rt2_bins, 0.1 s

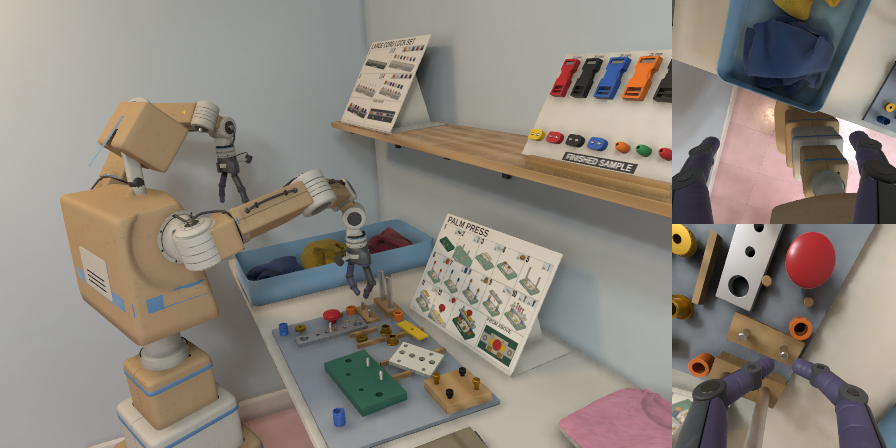R 511 -249 833, 0 0 -100, 0 100 0, 16, tips 0 -18 146, 0 15 146. L 377 161 1087, 0 0 -100, 0 -100 0, 126, tips 0 75 146, 0 -74 147. Base. Camera -433 -1287 1497, 61 73 -30, 74 -67 -10

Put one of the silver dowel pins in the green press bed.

0 128 128 128 128 128 128 214 128 128 128 128 128 128 128 128 128 128 128 128 0 128 128 128 128 128 128 128 128 128
